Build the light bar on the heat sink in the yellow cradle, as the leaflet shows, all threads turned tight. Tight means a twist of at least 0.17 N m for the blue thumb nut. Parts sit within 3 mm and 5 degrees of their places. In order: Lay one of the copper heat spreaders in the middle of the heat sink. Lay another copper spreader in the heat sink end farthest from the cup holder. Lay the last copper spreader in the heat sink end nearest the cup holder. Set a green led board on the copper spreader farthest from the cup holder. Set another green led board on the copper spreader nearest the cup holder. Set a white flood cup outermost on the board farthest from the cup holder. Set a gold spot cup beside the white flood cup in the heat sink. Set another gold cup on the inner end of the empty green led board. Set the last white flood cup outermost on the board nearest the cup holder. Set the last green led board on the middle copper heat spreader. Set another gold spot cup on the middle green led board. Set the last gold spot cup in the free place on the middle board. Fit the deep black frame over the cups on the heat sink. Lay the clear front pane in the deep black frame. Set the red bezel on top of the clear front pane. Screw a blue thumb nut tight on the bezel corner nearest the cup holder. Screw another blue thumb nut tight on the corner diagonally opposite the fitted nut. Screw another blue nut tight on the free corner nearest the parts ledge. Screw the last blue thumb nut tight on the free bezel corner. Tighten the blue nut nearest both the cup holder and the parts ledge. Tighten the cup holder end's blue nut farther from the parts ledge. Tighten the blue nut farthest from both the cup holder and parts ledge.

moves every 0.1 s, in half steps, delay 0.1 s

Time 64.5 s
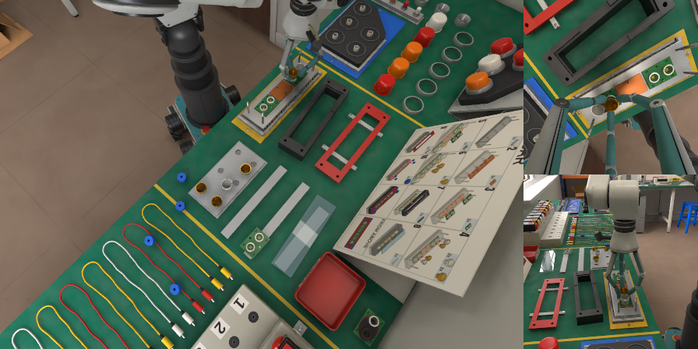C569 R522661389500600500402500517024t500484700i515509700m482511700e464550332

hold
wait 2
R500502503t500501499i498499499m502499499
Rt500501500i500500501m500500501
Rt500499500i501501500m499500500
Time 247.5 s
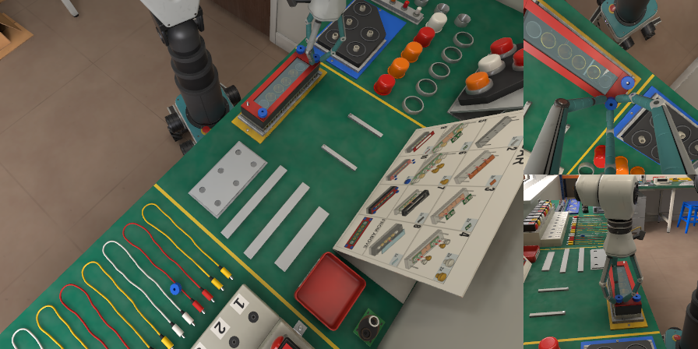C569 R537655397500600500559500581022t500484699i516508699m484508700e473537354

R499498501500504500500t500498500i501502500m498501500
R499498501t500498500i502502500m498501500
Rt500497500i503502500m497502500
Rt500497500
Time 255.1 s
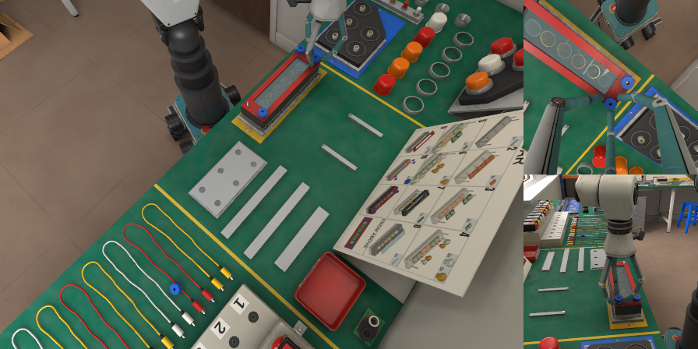C569 R537656397501600500532499595031t500478699i519511699m481511700e473541350

R499498501500356500500
R499498501500352500500
R499500501499352499500i501500500
R499500501499352499500
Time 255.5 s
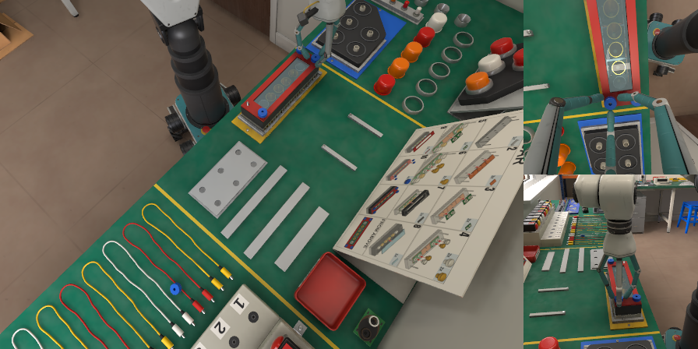C569 R537656397500600501459499591031t500478699i519511699m481511700e473549344

R499498501499352499500e501540476
R499498501499352499500
R499498501499352499500
R500498503499352499500
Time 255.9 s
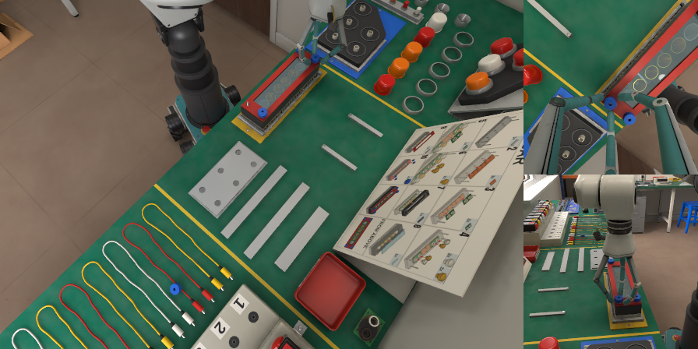C569 R537656397501600501404500528032t500478699i520511699m481511700e473555340

R500498503500350500500
R500498503500350500500e501532487
R500498500499352499500
R499498501499352499500
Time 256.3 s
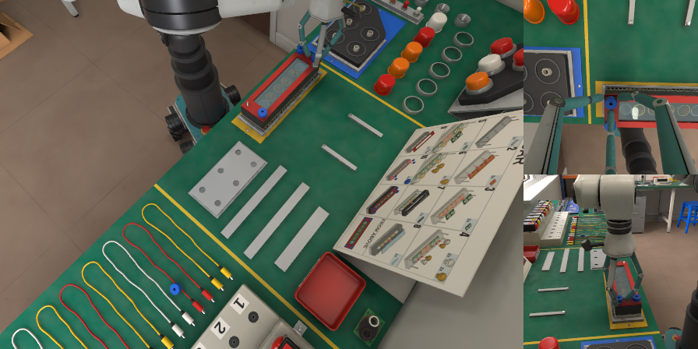C569 R537655397500600501416501445032t500478699i520511699m481511700e474561338

R499500501499352499500
R500500500500350500500
R499498501500352500500
R500498503499352499500
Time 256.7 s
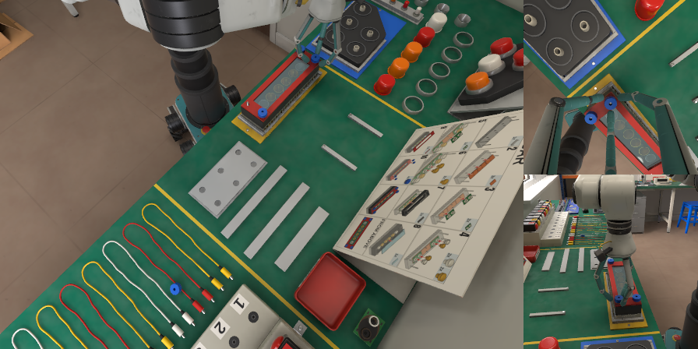C569 R537655397500600501498501400032t500478699i520511699m481511700e474566336

R500498503499352499500
R499498501499350499500
R499498501500350500500
R499500501500350500500
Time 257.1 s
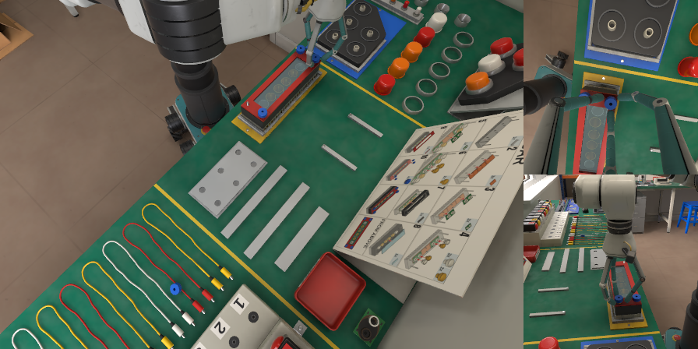C569 R536656397500600501575500434032t500478699i520511699m481511700e474570335

R500498503500352500500t500502500i498499500m502499500
R500498503499352499500t500504500i496498500m504498500
R499498501499360499500t500504500i496498500
R499498501499398499500t500504500i496498500m504497500
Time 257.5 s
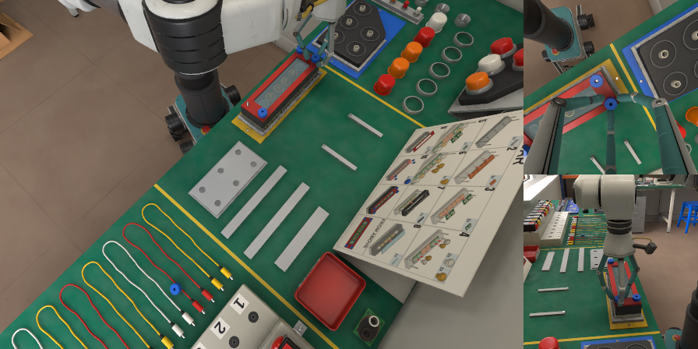C569 R537656397500600501600500502025t500481699i516509699m484510699e474574334

Rt500504500i496498500m504497500
Rt500504500i499500500m504497500
Rt500502499i497498499m504499499
Rt500506498i492494497m509496497
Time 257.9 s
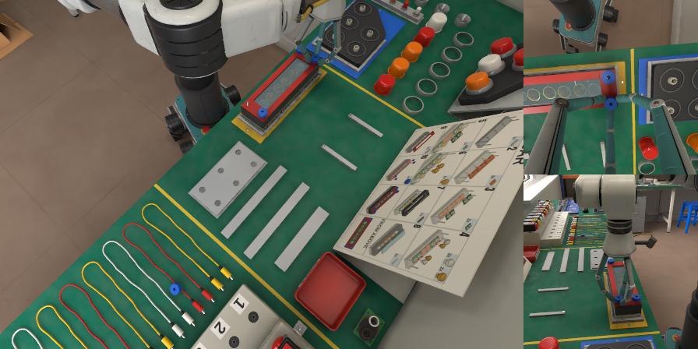C569 R537655397501600500597499526021t500483699i515509700m485508700e474575334

Rt500505498m508497497
R500500503500524500500e501492501
R499498501500568500500i494495497
R499498501501610501500
R500498503501634501500m506495497
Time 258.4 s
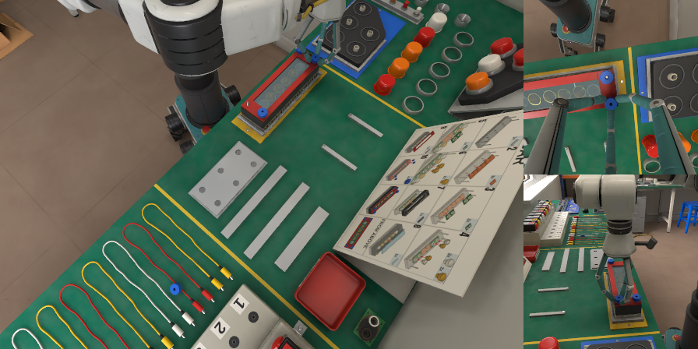C569 R537656397501600500600499505020t500483699i515508699m487509700e474573334

R500498503501640501500i492497498
R500498503500642500500
R500498503500642500500
R499498501500644500500e499478504
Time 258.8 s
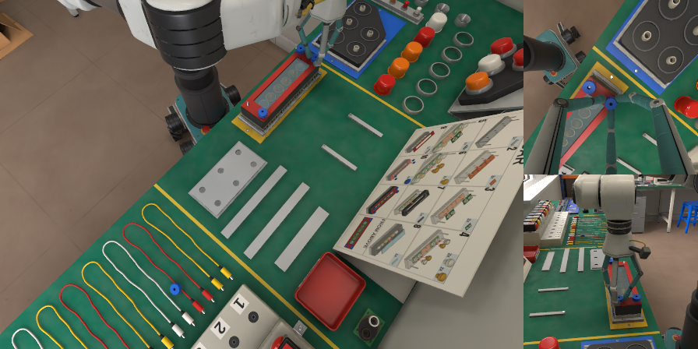C569 R537656397500600501573500431020t500483699i515508699m486509699e474570335

R499498501500644500500t500506498i492498497m506494497
R499498501500644500500i491498497
R499498501500642500500m506494498
R499498501501642501500i491497497
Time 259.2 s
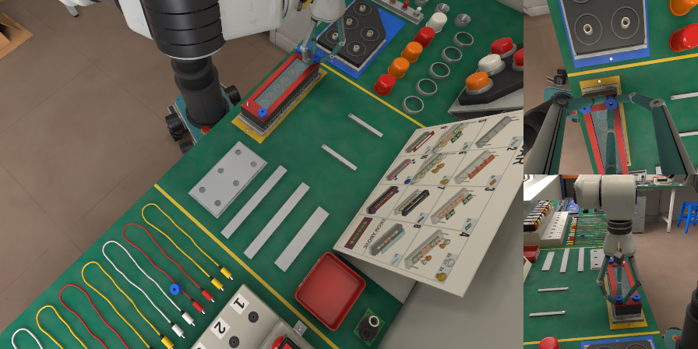C569 R537656397501600500498500400020t500483699i515508699m486508699e474566336

R499498501501642501500e497474506
R499498501500644500500i491496497m507494497
R499498501500644500500t500507498
R499498501500644500500m508494497
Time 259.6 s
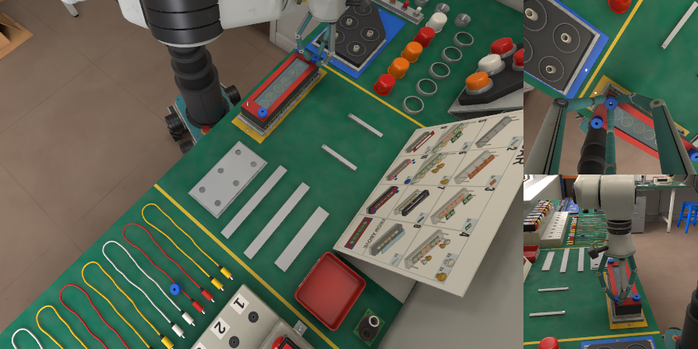C569 R537656397500600501425501434020t500483699i514508699m486507699e474562337

R499498501501642501500
R499498501501642501500
R499498501500642500500
R499498501499644501500i489499497m506491497e500460523
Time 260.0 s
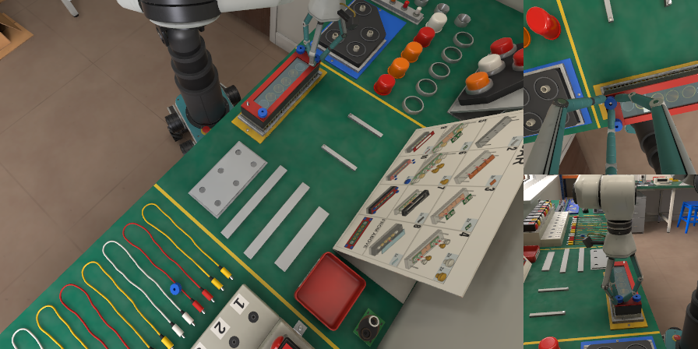C569 R537656397500600501402500521020t500483699i515505699m488510699e474557339

R499498501500644500500i489501498m505488497
R499496501501644501500t500508498i487503498m505487497
R497498503501620501500t500504499i493502499m504495499
R499498504500578500500t500499500i500502500m501501500
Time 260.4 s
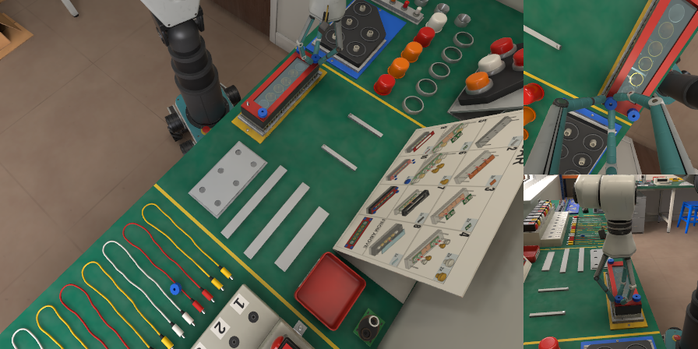C569 R536656397500600501440500580019t500484699i515504699m487510699e473550343

Rt500499500i503499500m500501500
R499498501500512500500t500499500i502500500m498500500
Rt500498500i502502500m497500500
R500498500t500497500i502502500m497501500
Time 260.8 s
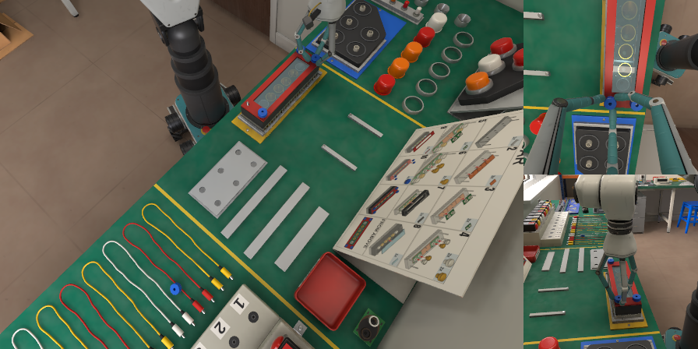C569 R537656397500600501462500592024t500481699i517505699m486512700e473549344

hold
Ri502502500m497500500
R499498501500494500500i501503500m497499500
R499498501497462500500t500499500i501503500
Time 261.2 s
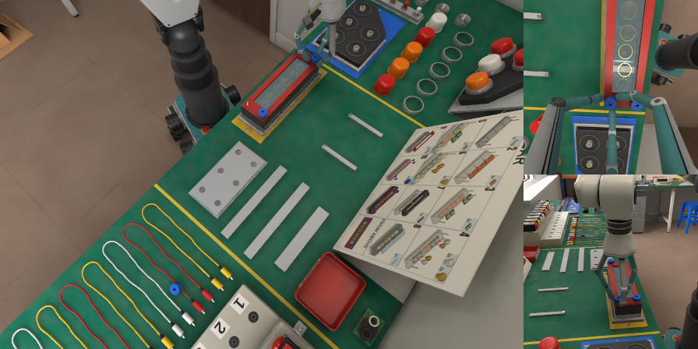C569 R537656397500600501461499592030t500478699i519508699m483512700e473549344

R499498501497426500500i500503500m498499500
R500500503497396500500
R500500503500386500500
R501500501500382500500
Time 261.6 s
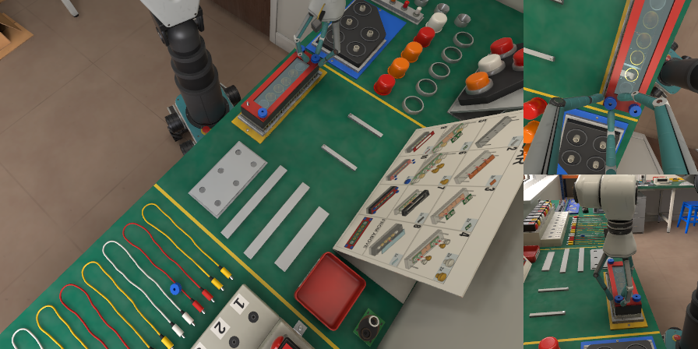C569 R537656397500600500422500562032t500478699i519511699m481511700e474553342

R499498501500382500500t500502500i498499500m503498500
R500498503500382500500t500505500i496498500m505497500
R499498501500388500500
R500500503500420500500t500505500i496498500m504497500
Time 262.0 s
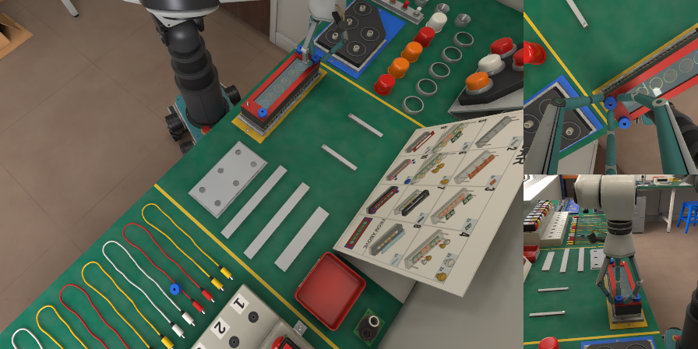C569 R537656397500600500400500507025t500481699i517509699m484509700e474558339

R500500500t500501500i500501500m501499500
Rt500505498i494496498m508496497
Rt500509496i488492495m514493494
Rt500510496i487491495m515493494
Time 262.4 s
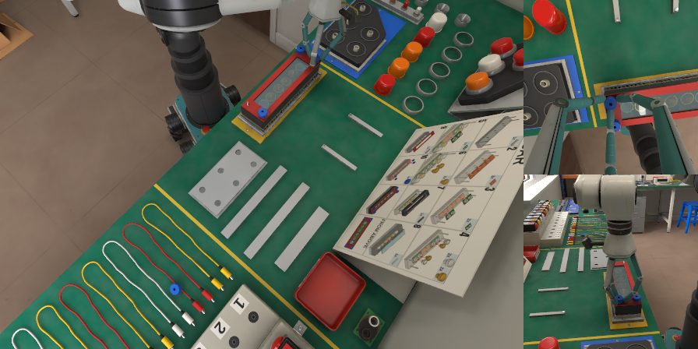C569 R537656397500600500402500480020t500484699i515509699m486507699e474560338

Rt500509497
R499496501499508499500i487492496m515494495
R499496501499522499500e502486507
R499498501500534500500
R500498500500540500500
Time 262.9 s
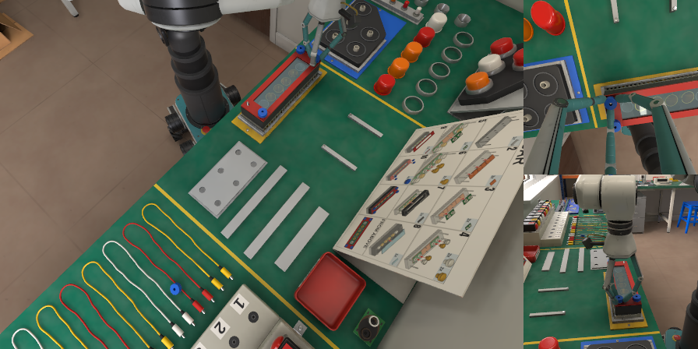C569 R537656397500600500401500487019t500484698i515508699m487508699e474558339

R500498500500544500500t500511497i484493494m516491494
R500498500500544500500t500508498i486495495m511492496
R499498501500544500500t500510497i484494494m512491495
R497498500500544500500t500512496i481494493m513489494
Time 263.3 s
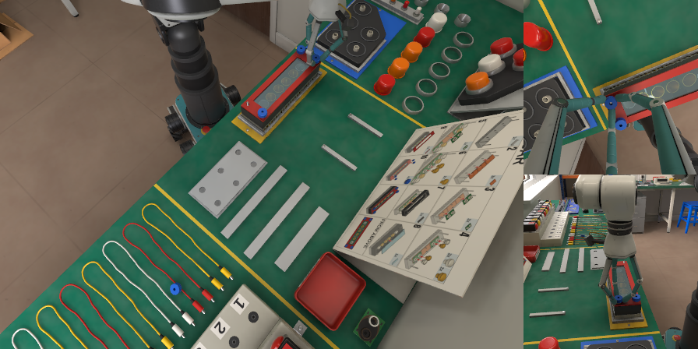C569 R537656397500600500401500512019t500484699i516507699m489510699e474557340

R497498500500544500500t500513496i478494492m514487493
R497498500500544500500i478495492m513485493
R499496501500544500500i479497493m513484493
R499496501500544500500i479499493m512482493
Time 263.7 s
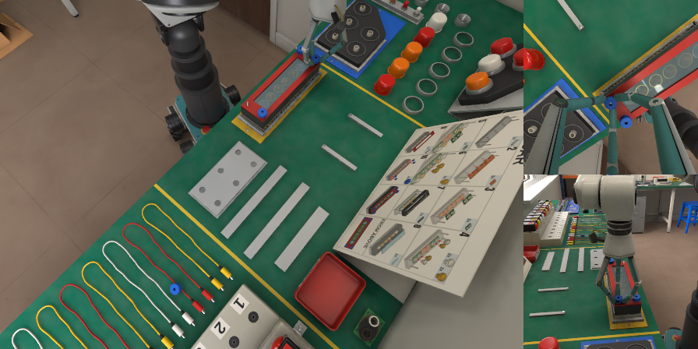C569 R537656397500600500407500536018t500484698i515504698m490511699e474555341

R497498503500544500500
R497498503500544500500i478501494m511479493
R499498504500544500500
R500496503500544500500i478503494m510478493
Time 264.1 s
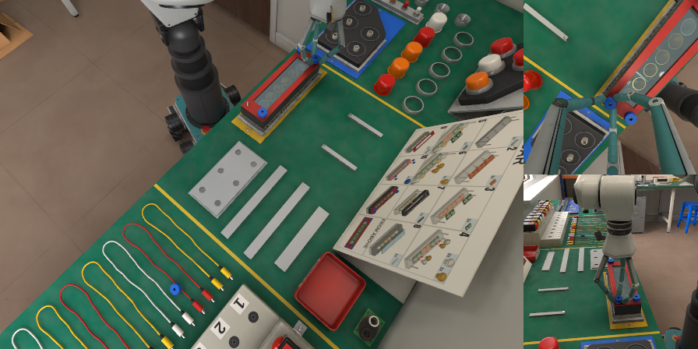C569 R537656397500600500419500559018t500484699i515504698m490511699e474553342

R500496503500546500500
R499498501500546500500i477504493m509476492
R499498501500538500500
hold
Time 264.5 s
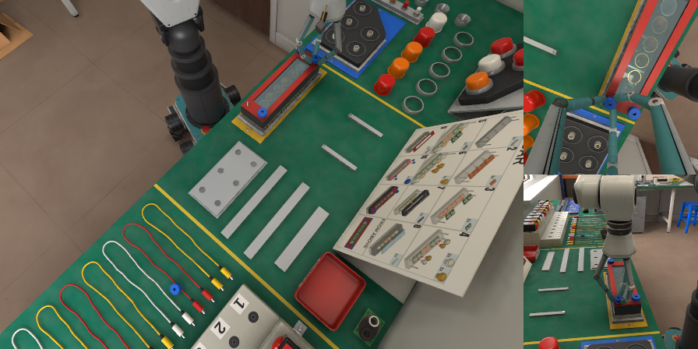C569 R537656397500600500437500577018t500483699i514505698m490511699e474551343

hold
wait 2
Rt500507498i490500497m506490497
Rt500501500i500499500m501500500
Rt500499500i501501500m499500500
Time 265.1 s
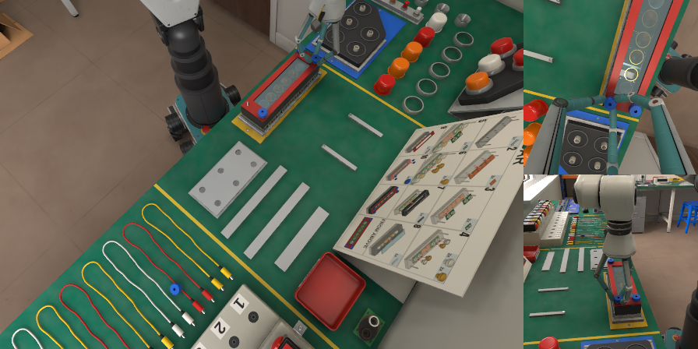C569 R537656397500600500441500581019t500483699i515505698m490512699e474551343

Rt500498500i501502500m498500500
Rt500498500i501502500m497500500
Rt500498500i501502500m497500500
Rt500497500i502502500m496501500
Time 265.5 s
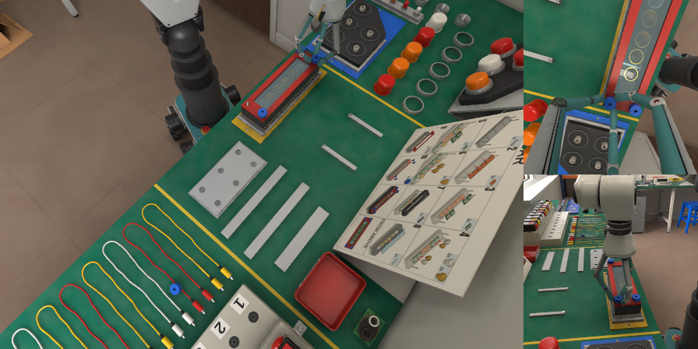C569 R537656397500600500442500581024t500481699i517506699m488513699e474551343

Rt500498500i503503500m495501500
Rt500498500i503503500m495500500
Ri502503500m496498500
Rm497498500
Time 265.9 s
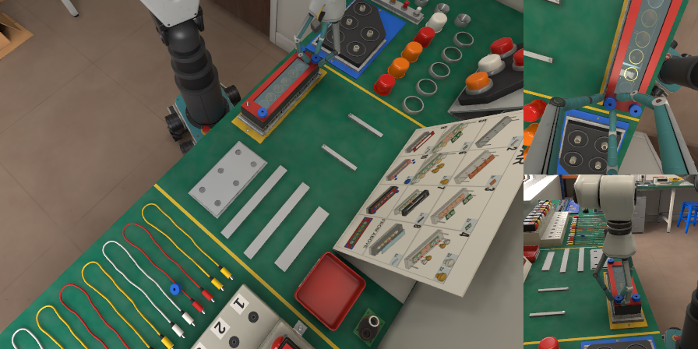C569 R537656397500600500442500581032t500478699i520510699m482513699e474551343

Ri500502501
hold
Rt500499500
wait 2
R499478501
R496460496t500499501i501501500m499500501
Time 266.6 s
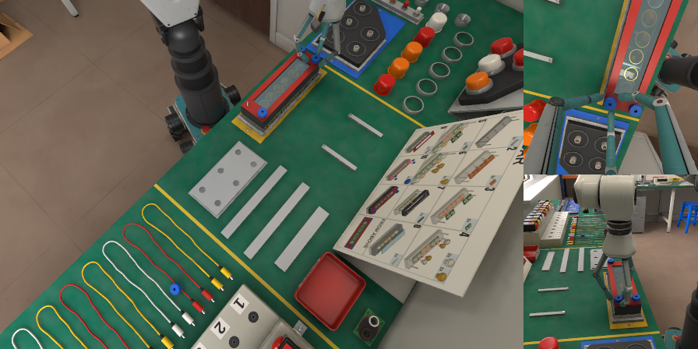C569 R537656397500600500442500581034t500476699i520511700m480512699e474551343

R480448469499490499500
R461454437500476500500m499500500
R442468405500464500500
R432482387500458500500
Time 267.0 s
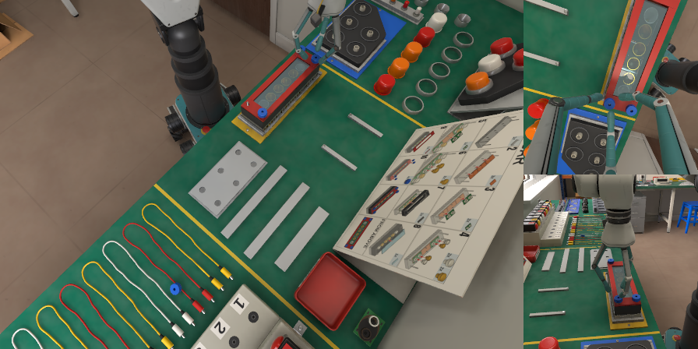C569 R533648391500600500436501577036t500475700i521512700m479512700e466547335

R427494380499456501500
R426498378499454501500e401510415
R426500378499454501500e394512420
R427498380499456501500e393516427
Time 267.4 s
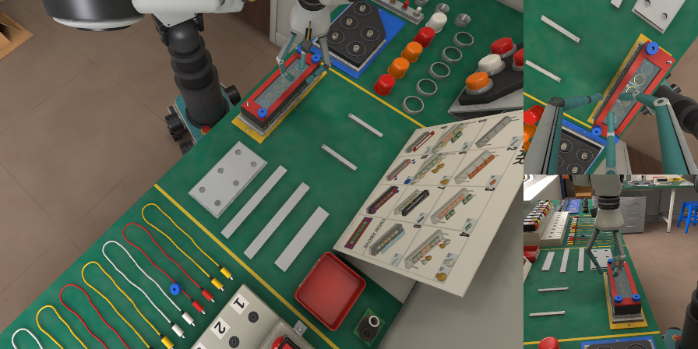C569 R521647370501600500418501558036t500475700i521512700m479512699e449548320

R427498380499456501500e390520433
R429498378499456501500e387524438
R429498378499454501500e387524447
R429500381499454501500e386522454
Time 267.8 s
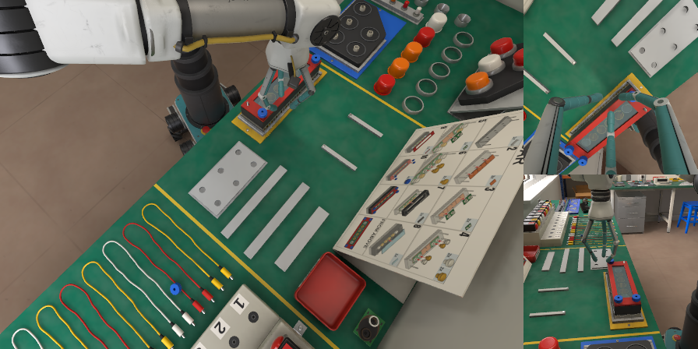C569 R507647347501600500405501532036t500475700i521512700m479512699e429551309

R430498380499454501500
R430498380499456501500
R430498380499456501500
R429498378499454501500
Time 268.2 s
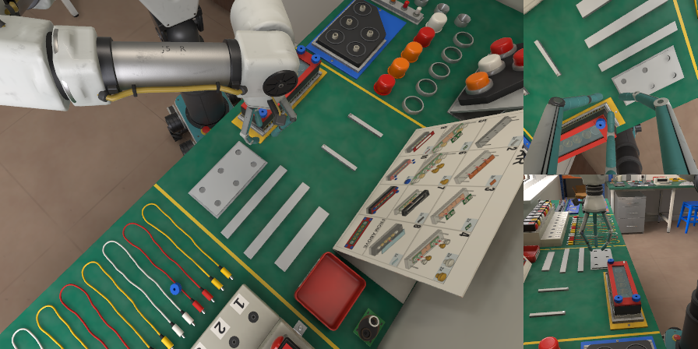C569 R497647328501600500400501509036t500475700i521512700m479512699e411556304

R429498378499454501500
R427498380499454501500
R430498380499454501500e415526496
R429498381499454501500e425520500
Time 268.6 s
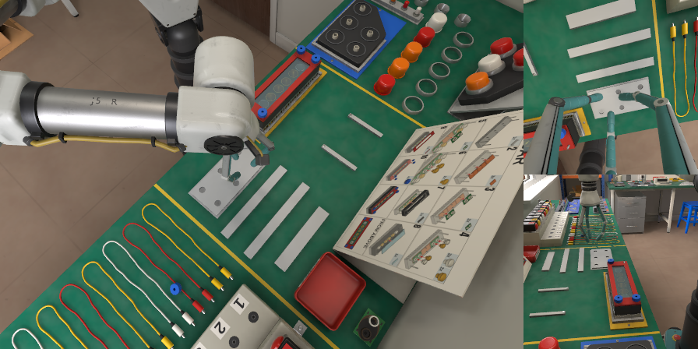C569 R485647307500600500402500482036t500475700i521512700m479512699e395561302

R430496380499454501500e431518503
R429496378499456501500e435522504
R429496378500456500500e448524502
R429498378499456499500
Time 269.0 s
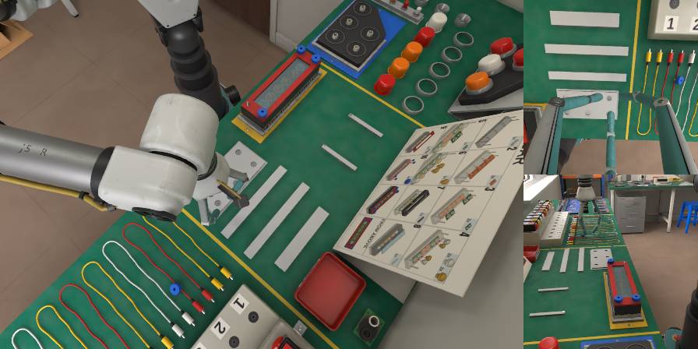C569 R473647286500600500409500458036t500475700i521512700m479512699e384564302

R429502381497456500500
R429508381497458500500
R432516381499456501500
R433530385499454501500
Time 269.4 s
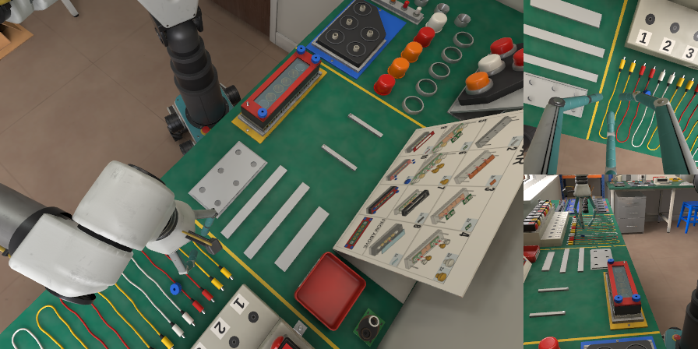C569 R461648265501600500423501436036t500475700i521512700m479512699e379568302

R442554402499458501500
R453572422497466500500
R471574452497480500500e507538493
R485562475497490500500e508528494
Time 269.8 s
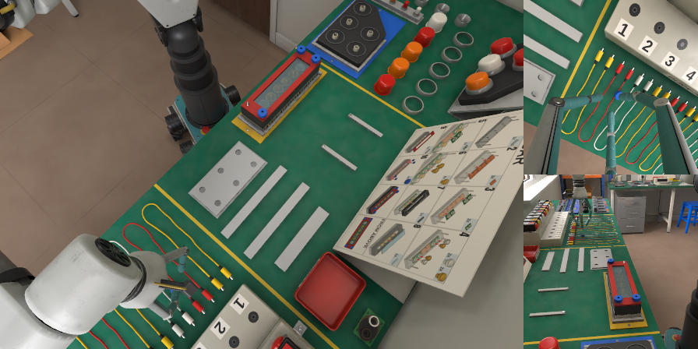C569 R451658249501600500439501421036t500475700i521512700m479512699e379575301

R496540493
R500520500
hold
R501500504
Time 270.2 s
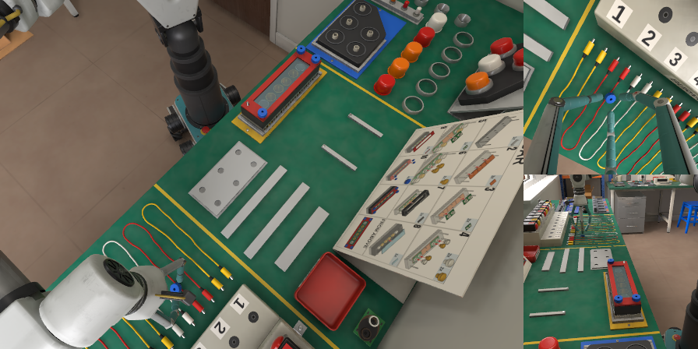C569 R450665246501600500441500419036t500475700i521512700m479512699e379576301

hold
hold
hold
hold
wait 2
